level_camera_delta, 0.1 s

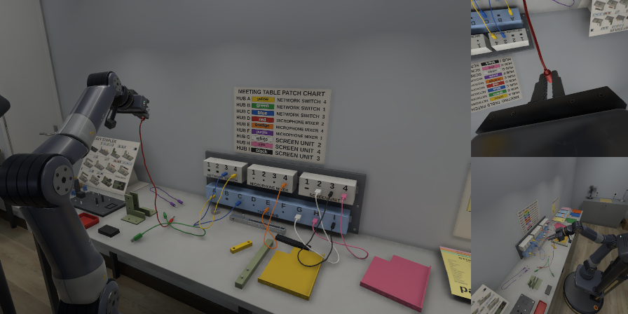R -324 143 970, 15 49 86, -99 0 17, 12. Base. Camera 640, 0 29 96, 100 1 0

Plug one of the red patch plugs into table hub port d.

R501456504517500498488 B500500500
